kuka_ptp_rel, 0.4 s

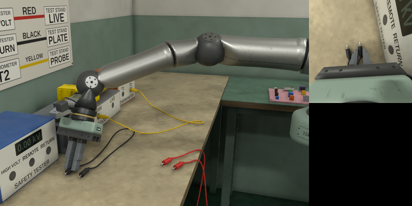R joints -133 -84 -119 44 -42 56 -51, 751 -280 17, 38 26 -89, 56 -83 0, 12. Torso joints 481. Base. Camera 976 500 439, -50 -81 -30, -85 52 0

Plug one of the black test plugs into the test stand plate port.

PTP_REL {A1 5.47, A2 8.11, A3 -2.56, A4 14.62, A5 -0.96, A6 -7.08, A7 14.52}
GRIP(0.0)
